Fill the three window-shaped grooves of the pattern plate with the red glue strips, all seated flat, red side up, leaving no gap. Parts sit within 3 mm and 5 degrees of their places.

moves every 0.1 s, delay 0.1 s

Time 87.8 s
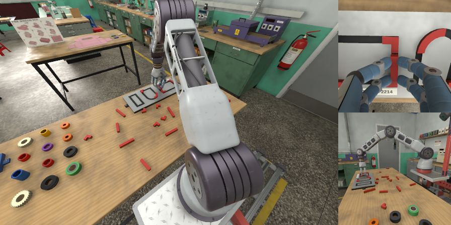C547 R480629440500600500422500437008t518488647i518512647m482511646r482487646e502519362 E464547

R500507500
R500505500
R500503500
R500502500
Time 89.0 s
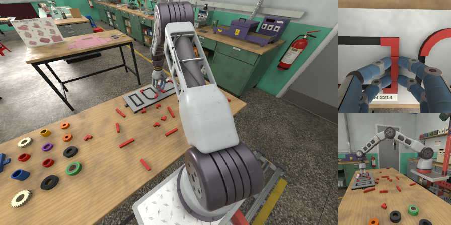C547 R480633441500600500422500437011t518487647i518513647m482512647r482486646e501520363 E464547

R500501500t500499499i500501499m500501499r500499499
Rt500499500i500501500r500499500
R500498500t500495500i500505500m500505500r500495500
R500495500t500491500i500510500m500509500r500491500
R500493500t500489500i500512500m500511501r500489501
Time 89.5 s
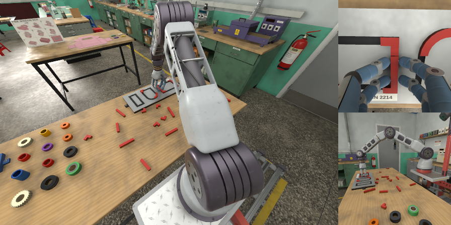C547 R480632440500600500422500437020t518482647i518518647m482517646r482481646e501520363 E464547

R500491500i500508500
R500487499t500497500m500505500r500497500
R501485497500501500500
R505488488500502500500r500501500
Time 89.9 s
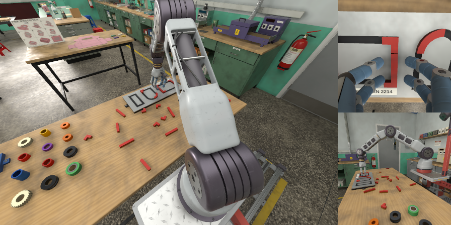C547 R480627440500600500422500437035t518475647i518526647m482525647r482474646e502517361 E464547

R509493477500503500500
R514496463500505500500i500499500
R518499453500506500500
R520499447500507500500
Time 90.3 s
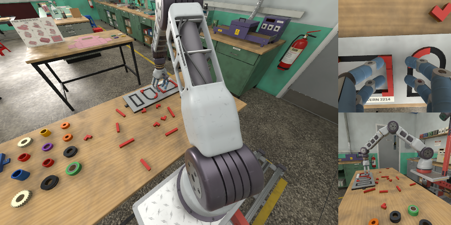C547 R486625425500600501418500443035t518475647i518525647m482525646r482475647e505504353 E464547

R520500446499507500500
R520499446499507500500
R520501447499507499500
R520504447499507499500
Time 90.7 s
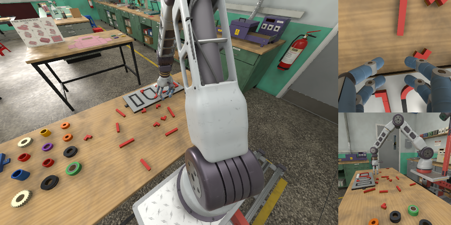C547 R495625402500600500412500452034t518475647i518525647m482525646r482475647e509491342 E464547

R519509450500506500500
R515512461500505500500
R510513473
R505510486499502500500
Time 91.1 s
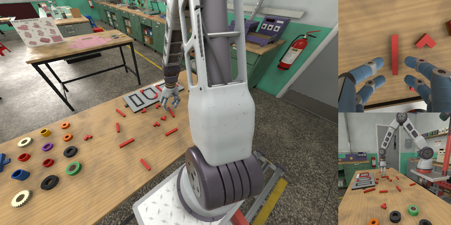C547 R501630385500600501409500458034t518475647i518525647m482525646r482475647e512487336 E464547

R502506495
hold
hold
hold
R500506501t500504500i500496500m500497500r500504500
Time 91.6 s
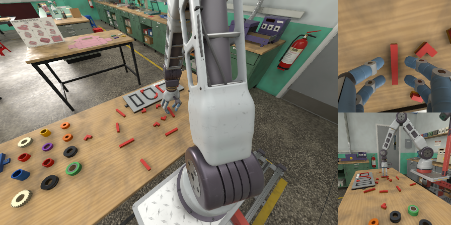C547 R501631383500600500409500459034t518475647i518525647m482525646r482475647e512487337 E464547

R500511501t500505500i500494500m500495500r500505500
R500511501t500505500r500505500
R500508500t500505500i500494500m500495500r500505500
R500505500t500505500i500494500m500495500r500505500
